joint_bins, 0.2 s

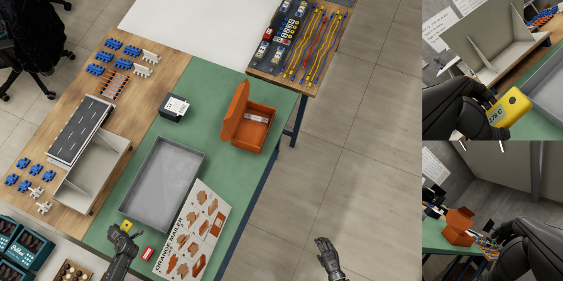R joints -11 71 -8 127 -13 -15 85, 499 -254 212, 63 34 -69, 68 18 71, 66, tips 13 0 105, 18 79 105, 3 79 105, -11 79 102, -23 80 90. L joints 50 86 -61 98 40 -64 90, 496 573 174, 20 6 -98, -49 -86 -15, 37, tips 14 -12 105, 18 -62 105, 3 -62 105, -10 -61 102, -23 -58 91. Torso joints 785. Base. Camera 206 12 1853, 41 12 -91, 11 -99 -8

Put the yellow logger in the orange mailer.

128 128 128 128 128 128 128 208 128 128 128 128 128 128 128 128 128 128 128 128 128 128 128 131 151 134 160 127 144 124 70 128 128 128 128 128 128 128 128 128 128 128 128 128 128 128 128 128 128 128
